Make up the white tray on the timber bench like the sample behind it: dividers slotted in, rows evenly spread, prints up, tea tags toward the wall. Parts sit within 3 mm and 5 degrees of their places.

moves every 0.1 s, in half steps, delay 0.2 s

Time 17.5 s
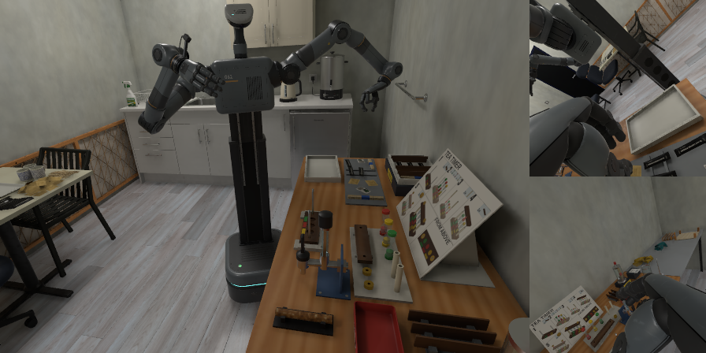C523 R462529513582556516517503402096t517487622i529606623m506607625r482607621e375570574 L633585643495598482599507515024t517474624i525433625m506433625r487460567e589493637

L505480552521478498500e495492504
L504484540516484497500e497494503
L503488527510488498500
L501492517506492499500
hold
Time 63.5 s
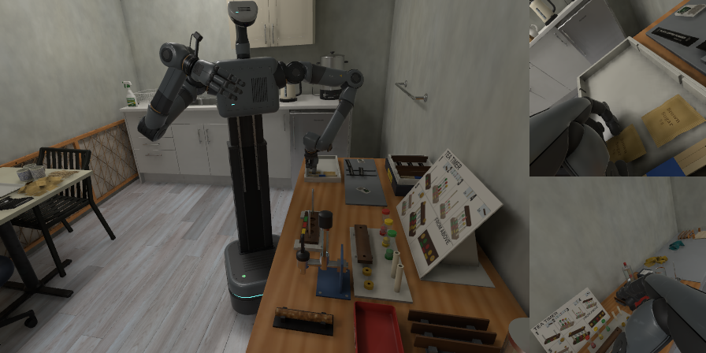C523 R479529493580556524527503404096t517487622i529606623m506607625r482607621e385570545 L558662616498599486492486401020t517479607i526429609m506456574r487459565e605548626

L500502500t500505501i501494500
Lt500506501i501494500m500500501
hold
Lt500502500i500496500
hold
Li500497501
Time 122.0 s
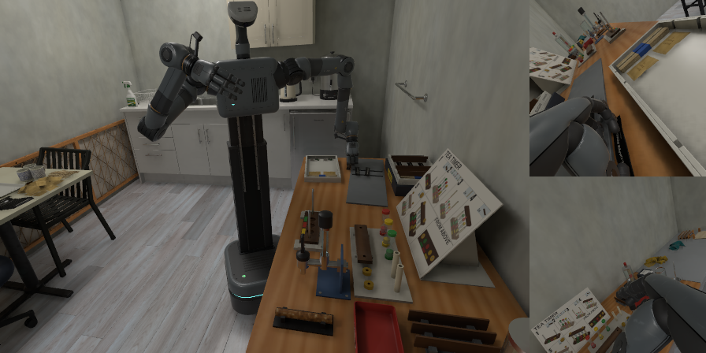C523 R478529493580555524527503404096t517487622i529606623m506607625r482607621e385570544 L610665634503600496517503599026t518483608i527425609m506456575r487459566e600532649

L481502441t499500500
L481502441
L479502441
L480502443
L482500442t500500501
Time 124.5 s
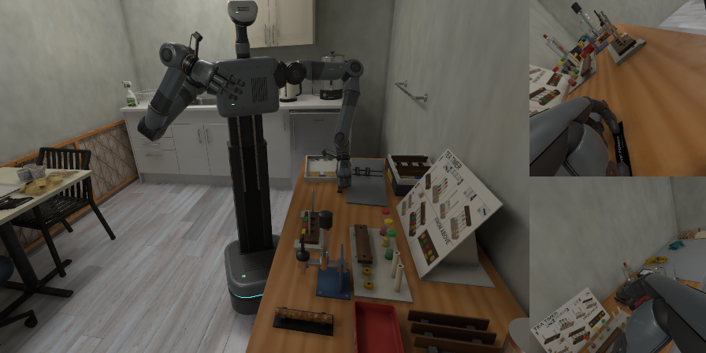C523 R479529493580556524527503404096t517487622i529606623m506607625r482607621e385570545 L583665570503600496512504599025t517482608i527425609m506456575r487459566e605538630

L500498500
Lt499500500
L500496500
L500492500
L500486500
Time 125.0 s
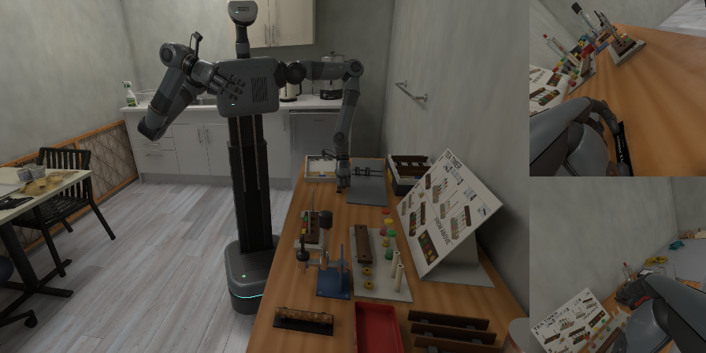C523 R479529493580556524527503404096t517487622i529606623m506607625r482607621e385570545 L583664570502600496512504599025t517482608i527425609m506456575r487459566e606538630

L500478500t501500500
L500472500
L500478500
hold
hold
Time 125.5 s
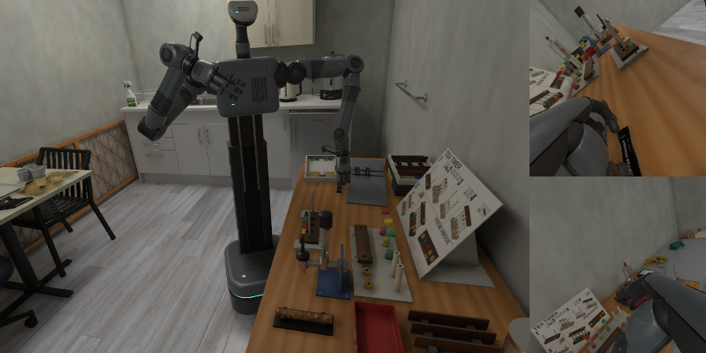C523 R479529493580556524527503404096t517487622i529606623m506607625r482607621e385570545 L583659570503600496511504599025t518482608i527425609m506456575r487459566e606532630

hold
L500500500500516500500t500496500i500504500
L499498503500532500500t500495500i500505500
L499496503500546500500i500505500
L497496503503554501500t500499500i500501500m500500499
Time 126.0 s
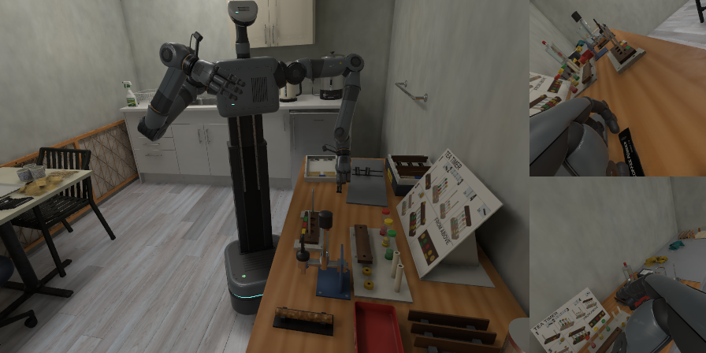C523 R479529493580556524527503404096t517487622i529606623m506607625r482607621e385570545 L583659570502600496523504597021t518479608i526428609m506456575r487459566e606532630

L498496505503558501500t500501500i500501500m500500499
L501496506502558499500t500502500i500501500e492528538
L504496509502558499500t500499499i500504499m500500499r500500498
L498494501500560500500t499500500i500501500m500500501r500501500
L496498502502560499500t500497499i500502499m500500499r500500499
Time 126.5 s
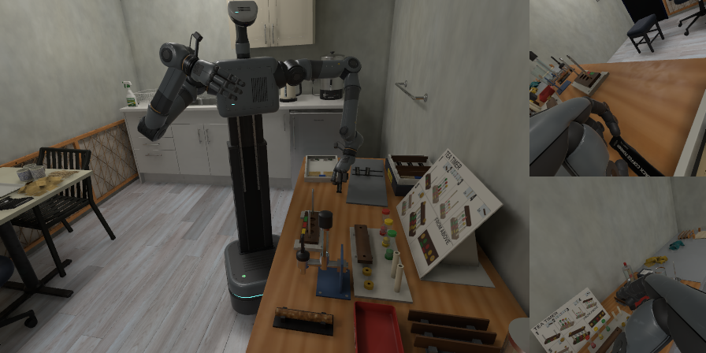C523 R479529493580556524527503404096t517487622i529606623m506607625r482607621e385570545 L582658571500600497569502572018t518479607i526431609m506456574r487459566e604537637

L498500501502558499500t500499500i500498500m500500501r500500501
L497502503504558498500
L498502505504558498500e502528475
L498502505502558499500i500500501
L499502503502554499500
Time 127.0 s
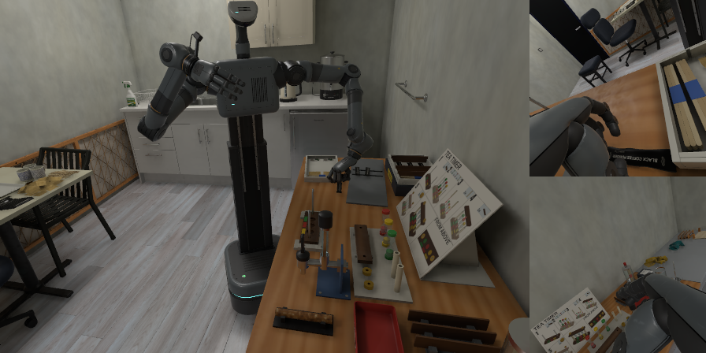C523 R479529493580556524527503404096t517487622i529606623m506607625r482607621e385570545 L582658572500600499598501520017t517477607i526430608m506456575r487460566e604544634

L497502503502544499500
L498500501502530499500
L499500503502516499500
hold
hold
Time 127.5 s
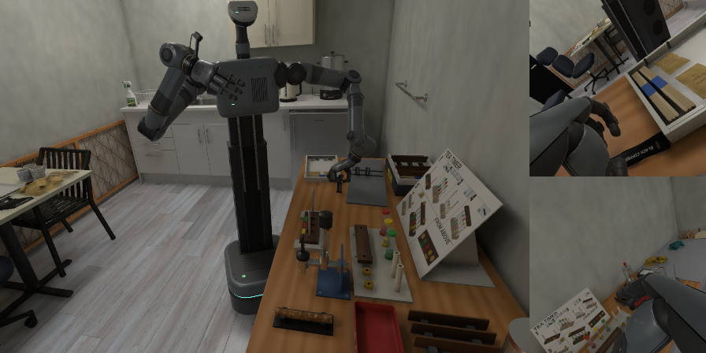C523 R479529493580556524527503404096t517487622i529606623m506607625r482607621e385570545 L581658573500600500600500490017t517477607i526431609m506456575r487460566e604549630

hold
hold
L498520501500496500500
L498538501500494500500
L497538499
L499528498499498498500
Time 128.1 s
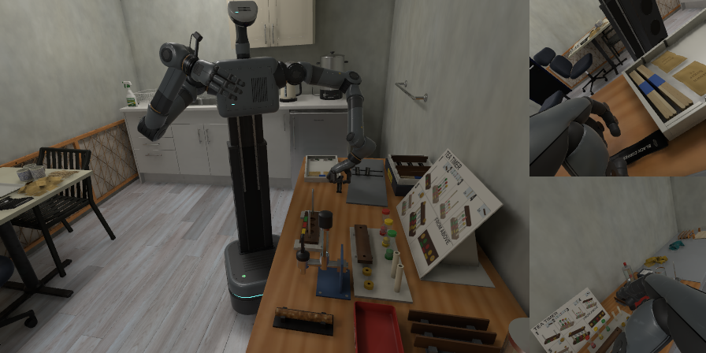C523 R479529493580556524527503404096t517487622i529606623m506607625r482607621e385570545 L581662573500600500600500492017t517477607i526431609m506456575r487460566e603553630

L500514500
hold
hold
Lt500500501
Lt500498501i500503500
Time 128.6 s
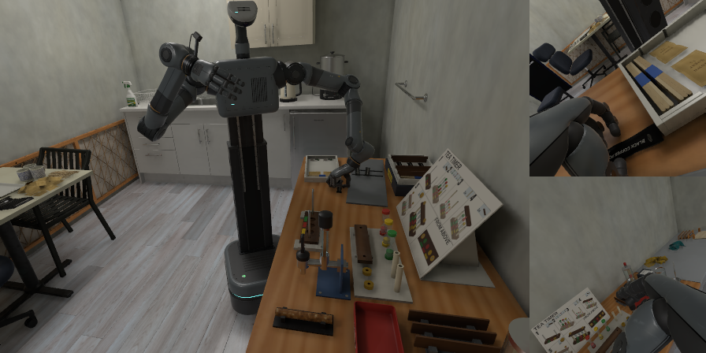C523 R478529493580555524527503404096t517487622i529606623m506607625r482607621e385570545 L581665573501600500600499493017t517477607i526431609m506456575r487460566e603555630

Lt500495501i500505500
Lt500495500i500505500
Li500504500
hold
Lt500497500
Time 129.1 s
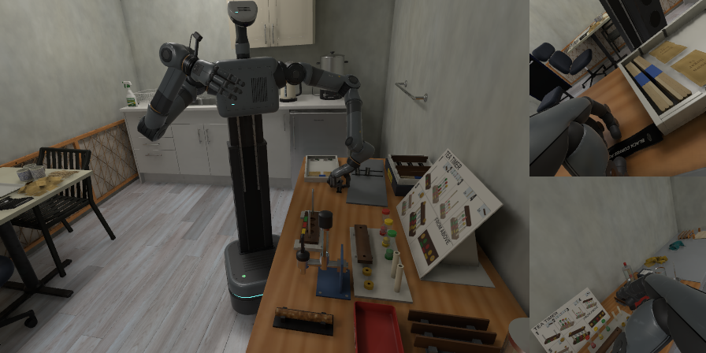C523 R478529493580555524527503404096t517487622i529606623m506607625r482607621e385570545 L581665573502600500600498493011t517474608i525436609m506456575r487460566e603555630

Lt500501499i500501499
Lt501498498i500504498m500500498r500500498
Lm500500497r500500497
Lm500500497r500500497
Lt500499500i500502500m500500497r500500497
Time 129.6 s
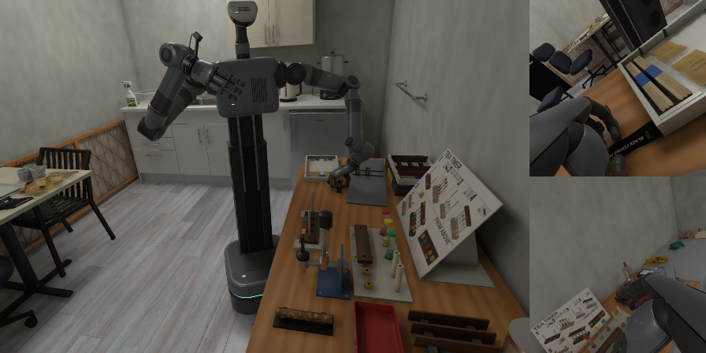C523 R478529493580555524527503404096t517487622i529606623m506607625r482607621e385570545 L581666573501600500600499493007t518471606i525440608m506456573r487460565e603555630

Lm500500497r500500497
Lm500500497
Lr500499499
L500498500t500500501i500500501
L500482500m500500501r500500501
L500462504m500500502r500500502
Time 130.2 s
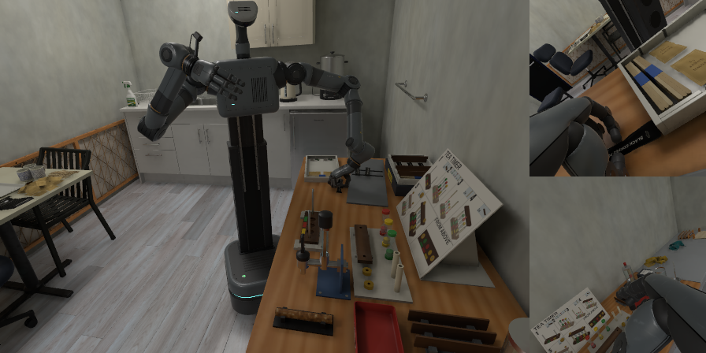C523 R479529493580556524527503404096t517487622i529606623m506607625r482607621e385570545 L581666573500600500600500493005t518471606i525442608m506456569r487459561e603555630

L498440525497498497500t500499500i500501500
L491428556495496493500m500500502r500500502e512384523
L484442590491496489500m500500502e505350511
L478464612488494483500r500501502
L478482622496492485500
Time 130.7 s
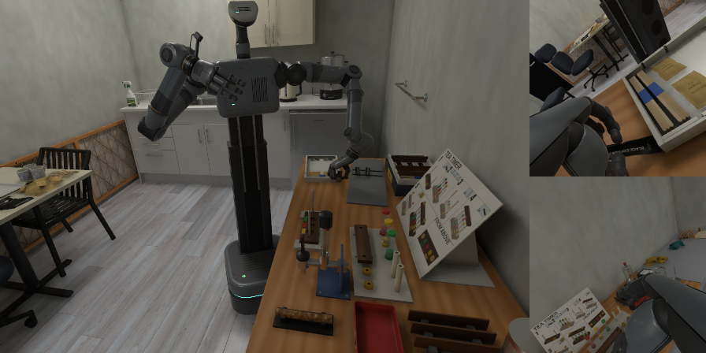C523 R479529493580556524527503404096t517487622i529606623m506607625r482607621e385570544 L581652581504600497600496495004t518470607i525442608m506456571r487459563e605531634

L480494622502492490500m500500501
L484506620506492498500i501495500m500500503r500500502
L485512622509492505500
L489518622508494514500
L490520613505494522500
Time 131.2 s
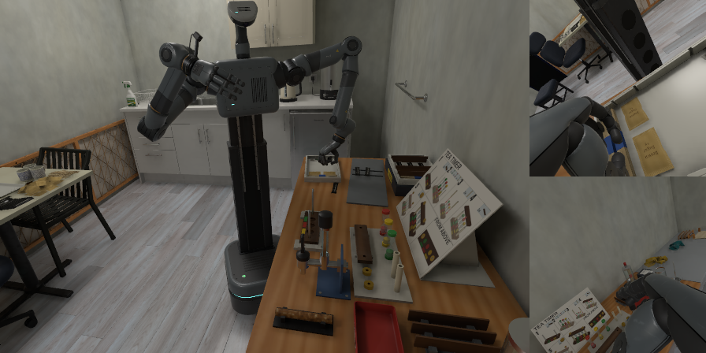C523 R478529493580555524527503404096t517487622i529606623m506607625r482607621e385570545 L575650613514599497599487502005t518470607i525440608m506456574r487460566e602512630

L489522587502494519500
L490520559500496511500
L496512530
L498504510501500502500
hold
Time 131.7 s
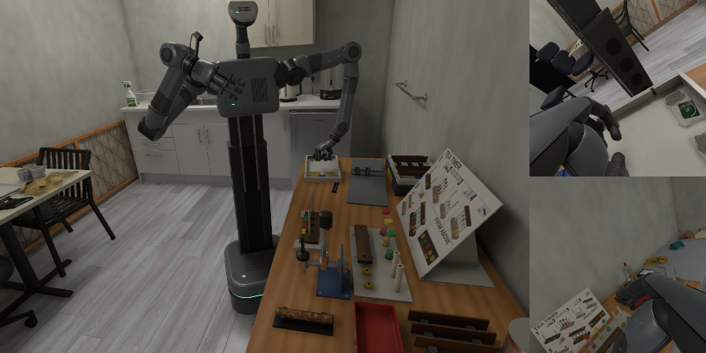C523 R479529493580556524527503404096t517487622i529606623m506607625r482607621e385570545 L572655637501600500600499507006t518470607i525437608m506456575r487460566e603519635

hold
L504496468500504496500t499503500i500497500
L505490435501510491500t500507500i501493500
L505486411499512483500
L505484395498514479500
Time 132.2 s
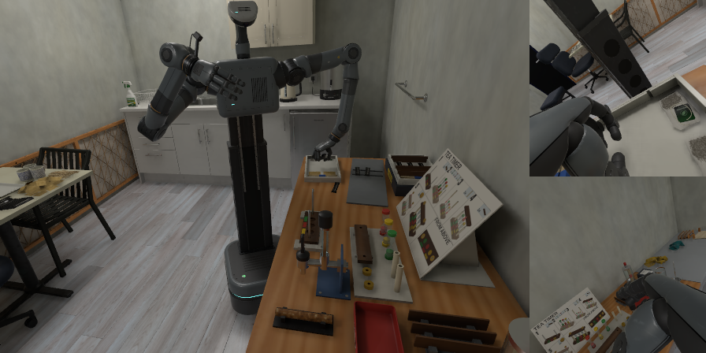C523 R479529493580556524527503404096t517487622i529606623m506607625r482607621e385570545 L573654633502600500600498505009t517471607i526436608m506456575r487460566e603518633

L505484385494514485500
L508490381491516493500
L511498382494516501500
L512506382496516506500
L514516381503516512500
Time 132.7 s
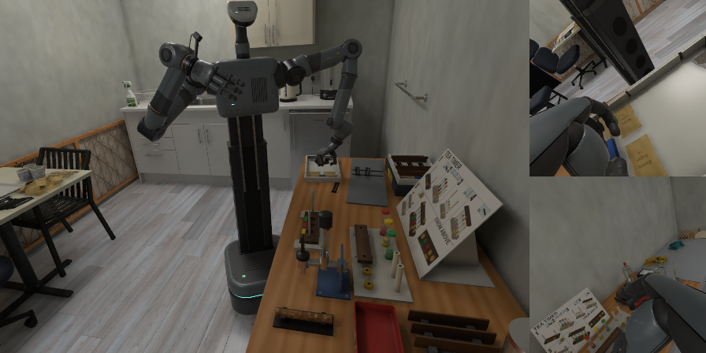C523 R478529493580555524527503404096t517487622i529606623m506607625r482607621e385570545 L575651604513599494599486491017t518477607i526430608m506456575r487460566e604520632

L514522385510514518500
L511524408511510515500
L506526437508508509500
L501518467
L498506490500502500500
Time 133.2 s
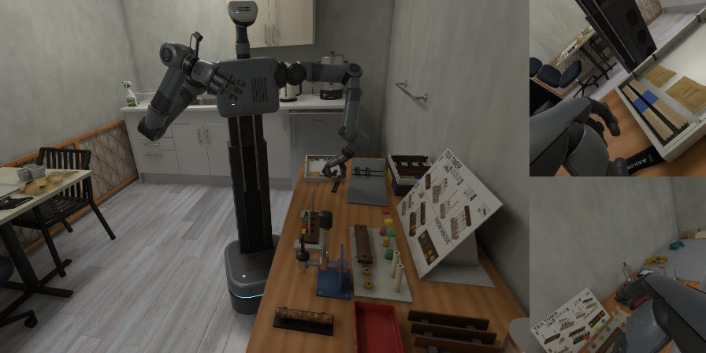C523 R479529493580556524527503404096t517487622i529606623m506607625r482607621e385570545 L578656576501600499598499479017t518477607i526430608m506456575r487460566e604548629

L499500503
hold
hold
hold
L501520502
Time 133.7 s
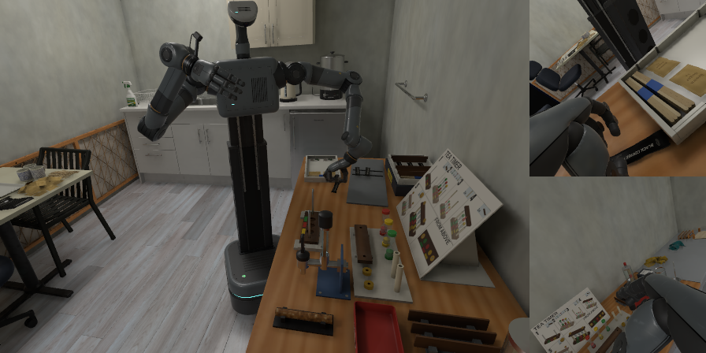C523 R479529493580556524527503404096t517487622i529606623m506607625r482607621e385570545 L577658573500600500597500477017t518477607i526430608m506456575r487460566e604550628

L502538504502498499500
L501538502
L500526500500498500500
L501514502
hold
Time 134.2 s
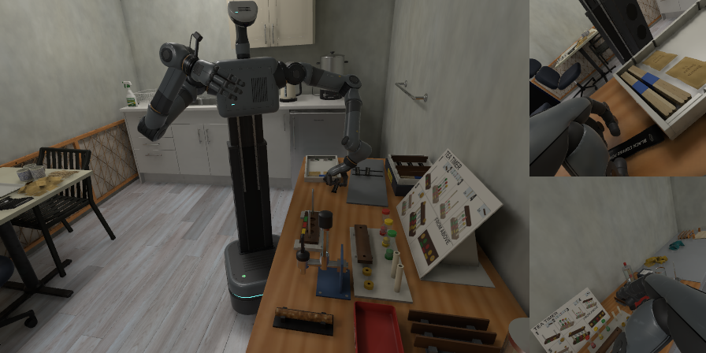C523 R479529493580556524527503404096t517487622i529606623m506607625r482607621e385570545 L578665573500600500598500478017t518477607i526430608m506456575r487460566e603556628

Li500500501
hold
L500500500
L500502500
L500504500
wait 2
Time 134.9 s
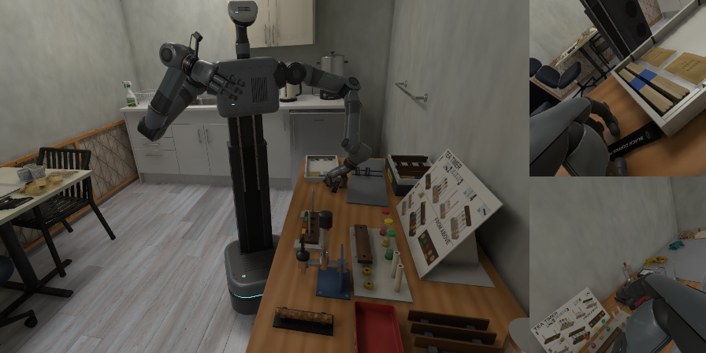C523 R478529493580555524527503404096t517487622i529606623m506607625r482607621e385570545 L578666574500600500598500479016t518477607i526431608m506456575r487460566e602557628

Li500499501
hold
Lt500498500i500502501
Lt500495500i500504500
L502502499
L502502499i500505500
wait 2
Lt500498501
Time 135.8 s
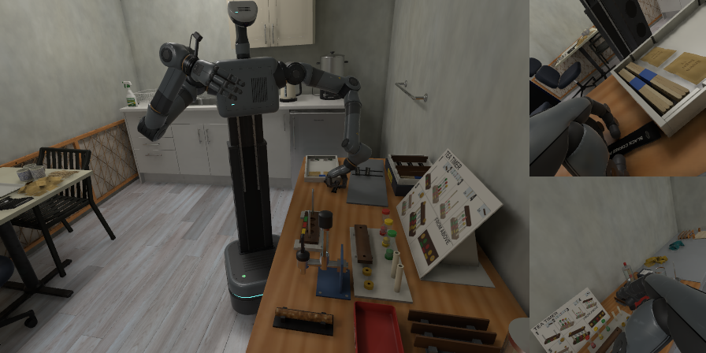C523 R479529493580556524527503404096t517487622i529606623m506607625r482607621e385570545 L578666574500600500598500479009t518472607i526436608m506456575r487460566e602557628

hold
Lt500502500
Lt500500499i500503499m500500498r500500499
Lt500499499i500504499m500500497r500500497
Lm500500497
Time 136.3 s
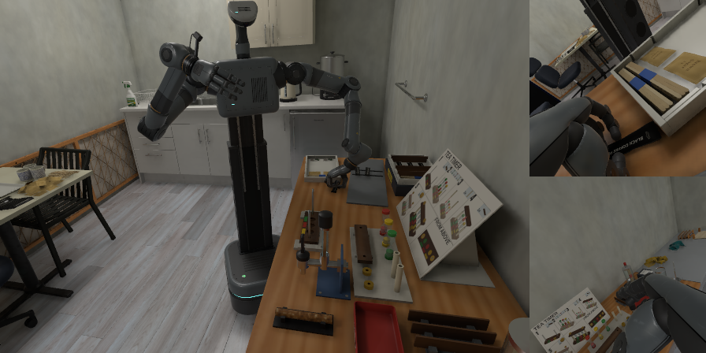C523 R479529493580556524527503404096t517487622i529606623m506607625r482607621e385570545 L578666574500600500598500479007t518471607i525438608m506456575r487460566e602557628

Lt500498500i500503500m500500497r500500497
Lt500498500m500500497r500500497
Li500502500m500500497r500500497
Lm500500497
Lr500499499
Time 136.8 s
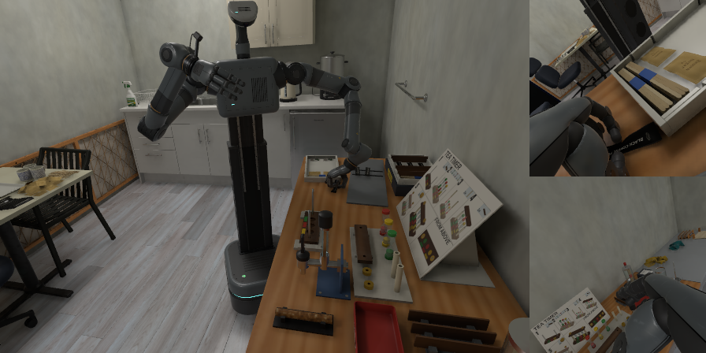C523 R479529493580556524527503404096t517487622i529606623m506607625r482607621e385570545 L578666574500600500598500479003t518469607i525442608m506456570r487460562e602557628

Li500500501m500500501r500499500
Lt499500501r500499501
L500498500m500500503r500500502
L499482498r500501503
L498460501t500499500m500500502
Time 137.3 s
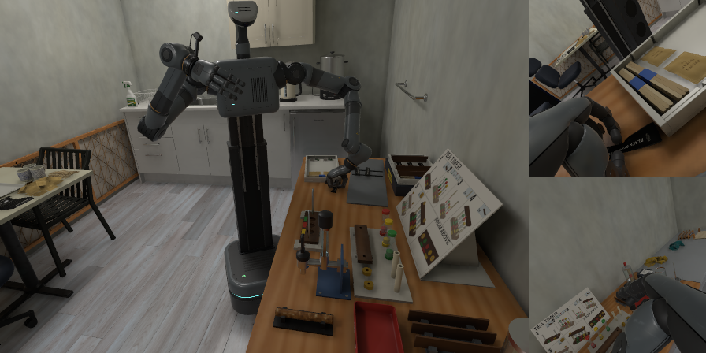C523 R479529493580556524527503404096t517487622i529606623m506607625r482607621e385570545 L578666574500600500598500479002t517468607i525443608m506456570r487459561e602556628

L498436516497498499500i500501500m500500502r500500502
L495424539496494495500
L490440578491490489500r500500501
L484464611486486482500m500500501r500500501
L483482627491486484500
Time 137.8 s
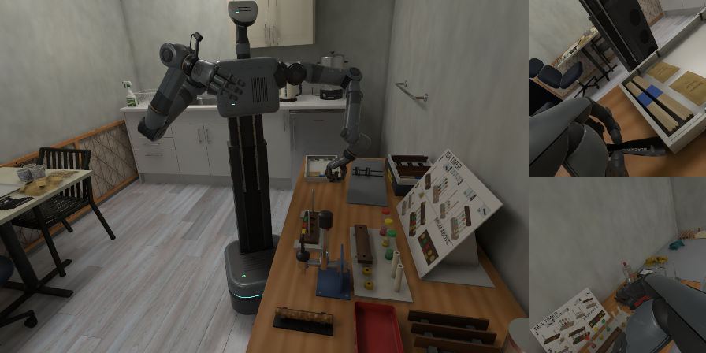C523 R479529493580555524527503404096t517487622i529606623m506607625r482607621e385570545 L577651582505600497598495483001t517468607i525443609m506456572r487459564e605535633

L485492628501484491500
L488504625506484498500
L493512625508484503500
L494516624508486514500
L496520617505486522500
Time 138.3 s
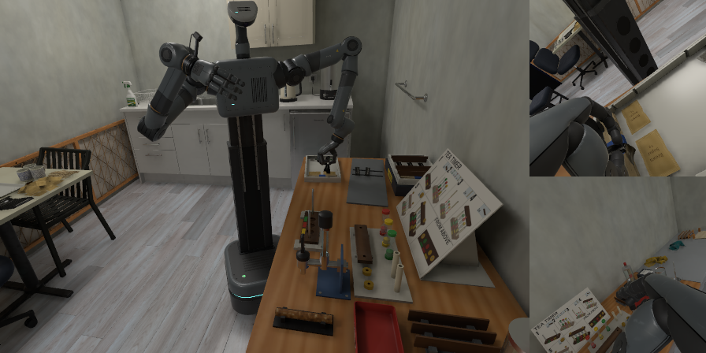C523 R478529493580555524527503404096t517487622i529606623m506607625r482607621e385570545 L574649613513599496599487496001t517468607i525443609m506456573r487459565e602512629

L493526590502488519500
L494528561500492511500
L496518532501496506500
hold
L499500498500500500500
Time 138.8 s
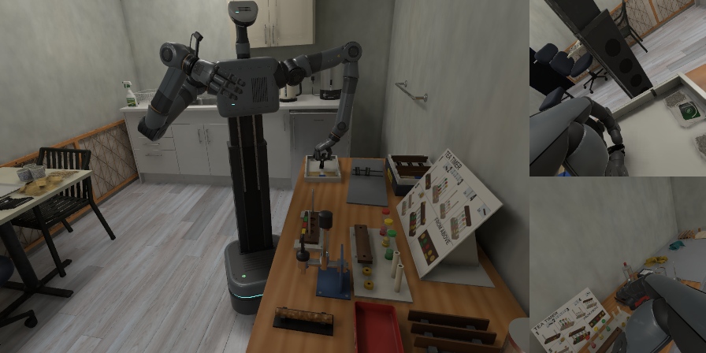C523 R479529493580556524527503404096t517487622i529606623m506607625r482607621e385570545 L572655637501600500600499506001t517468607i525443609m506456573r487459565e603519635

L499500498
hold
hold
L501488497
L499476494
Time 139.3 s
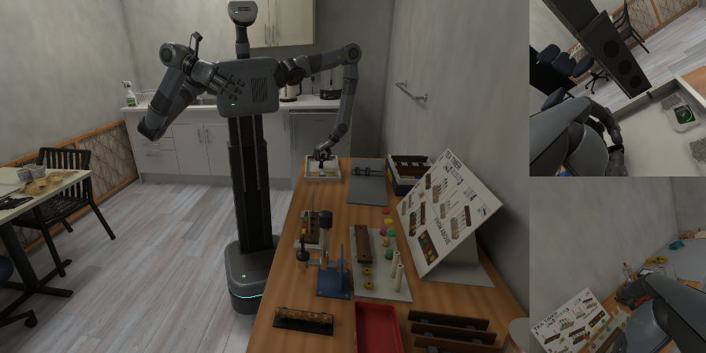C523 R479529493580556524527503404096t517487622i529606623m506607625r482607621e385570545 L572655638500600500600500507001t517468607i525443609m506456573r487459565e603519635

L499472492
L498472494
L498472494
L500474496
L501484497
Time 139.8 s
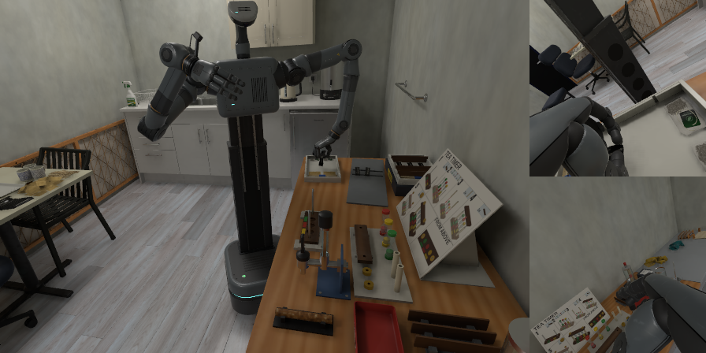C523 R479529493580556524527503404096t517487622i529606623m506607625r482607621e385570545 L572649636500600500600500507001t517468607i525443609m506456573r487459565e602513631

hold
L498500501
hold
hold
hold
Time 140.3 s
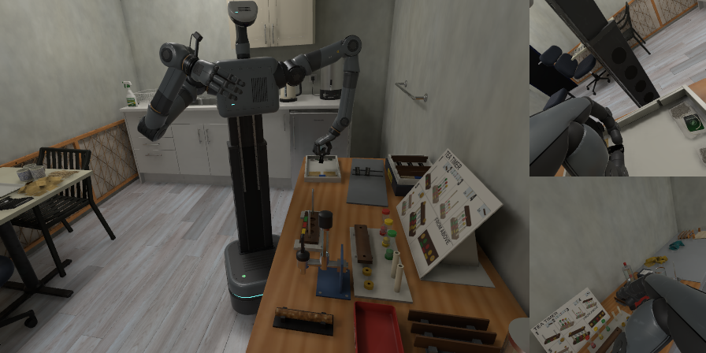C523 R479529493580556524527503404096t517487622i529606623m506607625r482607621e385570545 L572646636500600500600500507001t517468607i525443609m506456573r487459565e601510630

hold
hold
hold
hold
hold
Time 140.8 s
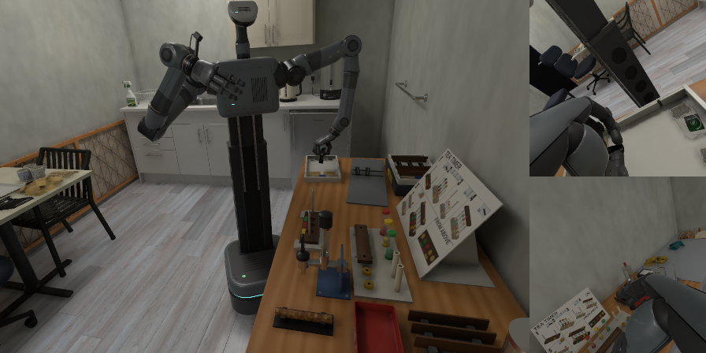C523 R479529493580556524527503404096t517487622i529606623m506607625r482607621e385570545 L572646636500600500600500507001t517468607i525443609m506456573r487459565e601511630

hold
hold
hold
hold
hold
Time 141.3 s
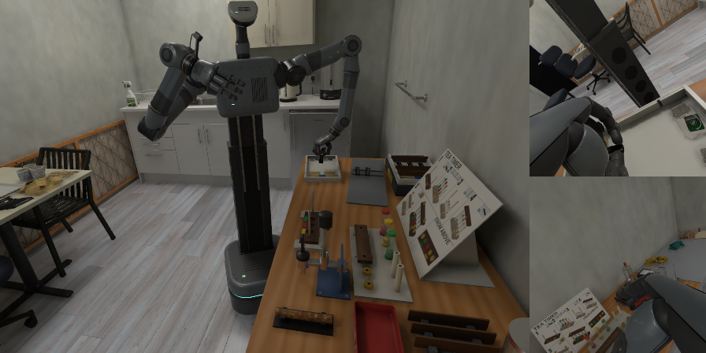C523 R479529493580556524527503404096t517487622i529606623m506607625r482607621e385570545 L572646636500600500600500507001t517468607i525443609m506456573r487459565e601511630

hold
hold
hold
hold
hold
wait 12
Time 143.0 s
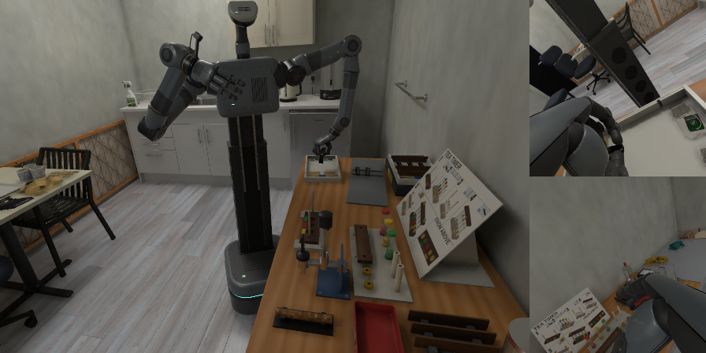C523 R479529493580556524527503404096t517487622i529606623m506607625r482607621e385570545 L572646636500600500600500507001t517468607i525443609m506456573r487459565e601511630

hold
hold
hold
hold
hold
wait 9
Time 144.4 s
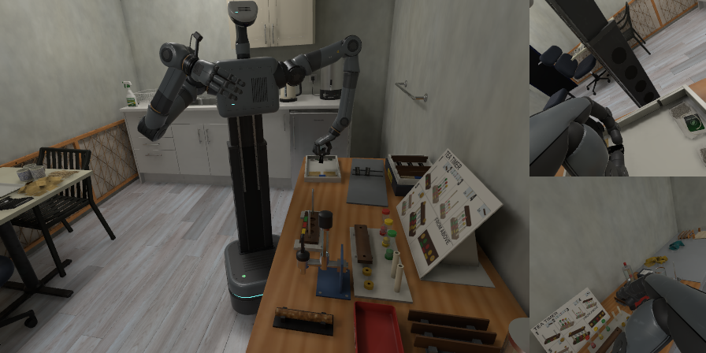C523 R479529493580556524527503404096t517487622i529606623m506607625r482607621e385570545 L572646636500600500600500507001t517468607i525443609m506456573r487459565e601511630

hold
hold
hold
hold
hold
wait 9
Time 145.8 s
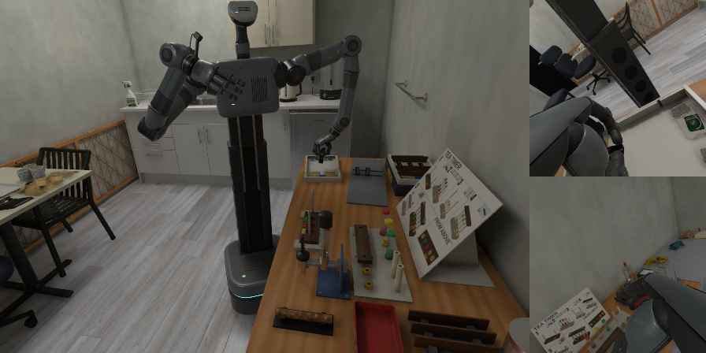C523 R479529493580556524527503404096t517487622i529606623m506607625r482607621e385570545 L572646636500600500600500507001t517468607i525443609m506456573r487459565e601511630

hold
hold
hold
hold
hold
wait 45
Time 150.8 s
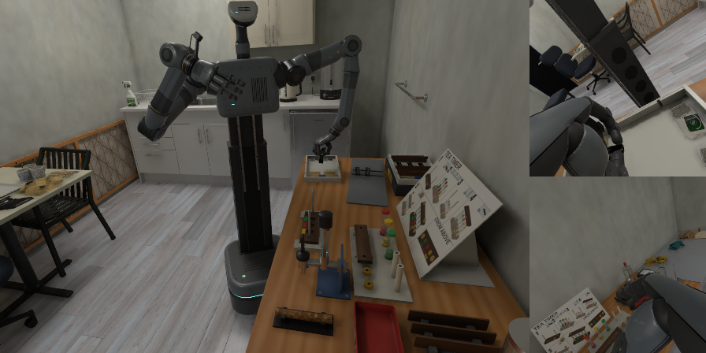C523 R479529493580556524527503404096t517487622i529606623m506607625r482607621e385570545 L572646636500600500600500507001t517468607i525443609m506456573r487459565e601511630

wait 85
L500496500
L498476501
L494456502
L494440501
L493432503
L494430502
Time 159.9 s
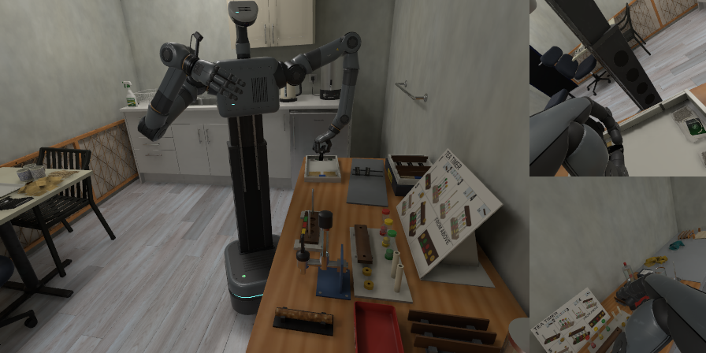C523 R479529493580556524527503404096t517487622i529606623m506607625r482607621e385570545 L571640636500600500600500507001t517468607i525443609m506456573r487459565e598502630

L494434502e452436516
L494444502e455448521
L496458500e463462520
L498478501e481480510
Le494496502
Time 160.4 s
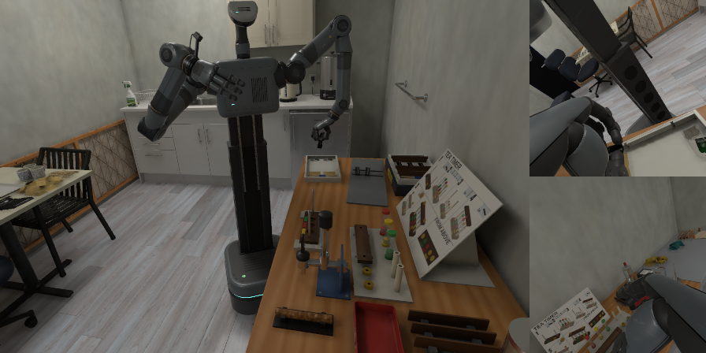C523 R479529493580555524527503404096t517487622i529606623m506607625r482607621e385570545 L569622636500600500600500507001t517468607i525443609m506456573r487459565e586486635

hold
hold
hold
hold
hold
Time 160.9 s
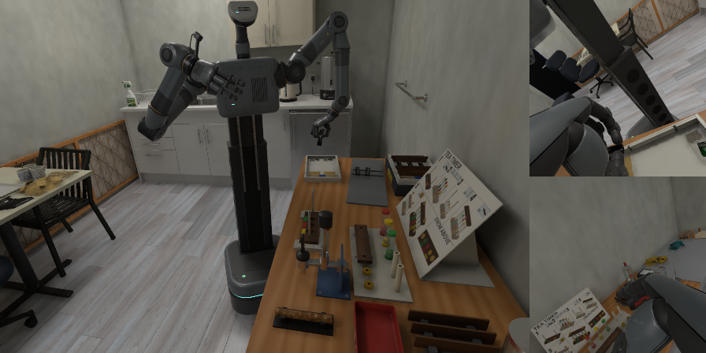C523 R479529493580556524527503404096t517487622i529606623m506607625r482607621e385570545 L569621636500600500600500507001t517468607i525443609m506456573r487459565e586486635

hold
hold
hold
hold
hold
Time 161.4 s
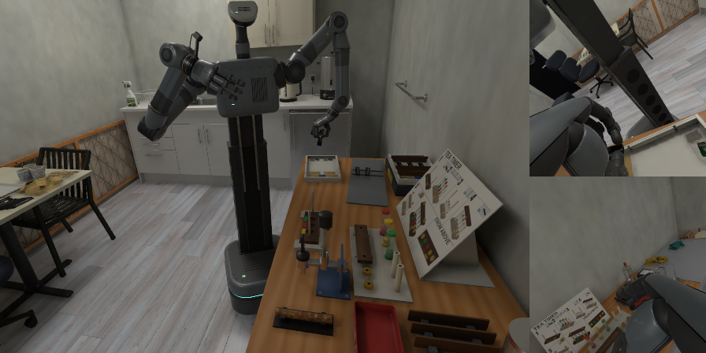C523 R479529493580556524527503404096t517487622i529606623m506607625r482607621e385570545 L569621636500600500600500507001t517468607i525443609m506456573r487459565e586486635

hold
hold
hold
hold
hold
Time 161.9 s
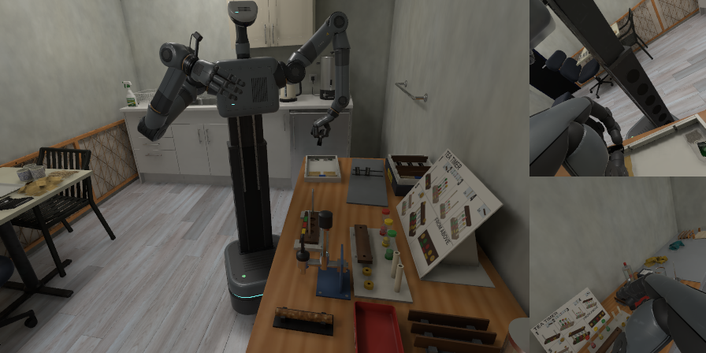C523 R479529493580556524527503404096t517487622i529606623m506607625r482607621e385570545 L569621636500600500600500507001t517468607i525443609m506456573r487459565e586486635

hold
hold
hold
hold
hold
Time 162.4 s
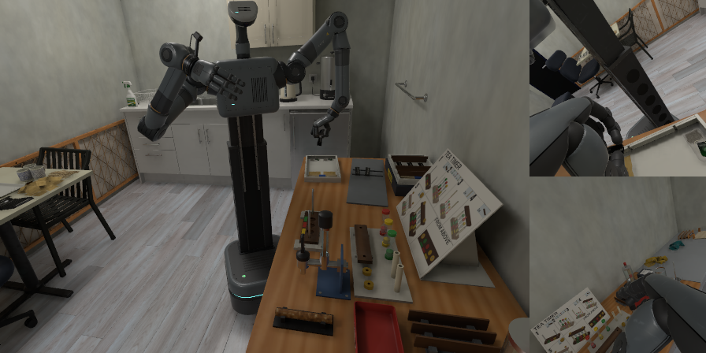C523 R479529493580556524527503404096t517487622i529606623m506607625r482607621e385570545 L569621636500600500600500507001t517468607i525443609m506456573r487459565e586486635

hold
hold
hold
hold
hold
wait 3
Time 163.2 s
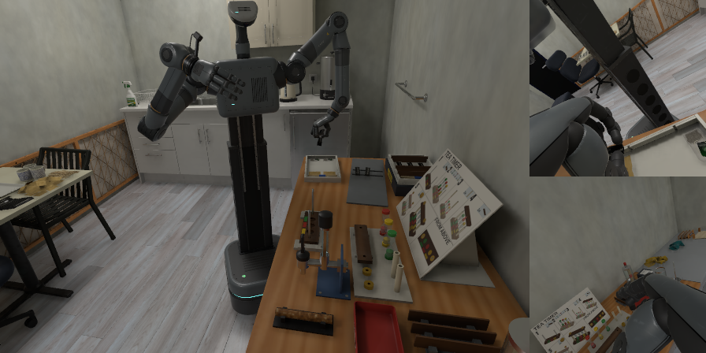C523 R479529493580556524527503404096t517487622i529606623m506607625r482607621e385570545 L569621636500600500600500507001t517468607i525443609m506456573r487459565e586486635

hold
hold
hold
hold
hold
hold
